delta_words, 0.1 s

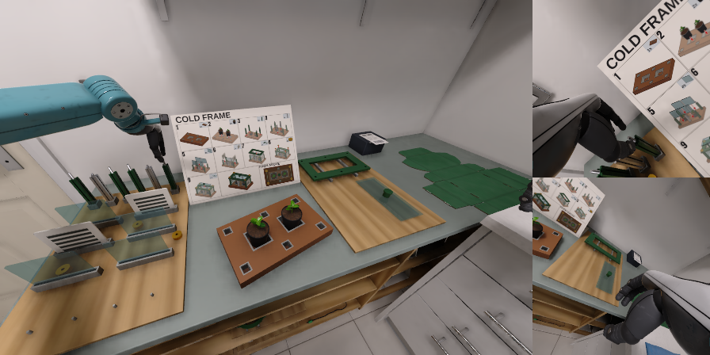R 457 221 181, 0 100 0, 4 0 100, 46, tips 15 16 124, 24 77 125, 6 77 125. L -334 286 494, 0 100 2, 29 2 -96, 13, tips 15 -27 124, 15 -66 126, 6 -43 74. Base. Head 6 37. Camera 1272, 0 60 80, 100 0 0

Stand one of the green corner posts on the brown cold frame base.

R right 0t500500500i500499500m500500500 L down 2 away 1 tipaway 0t500500500i500500500m500500499 B500500500 E501500
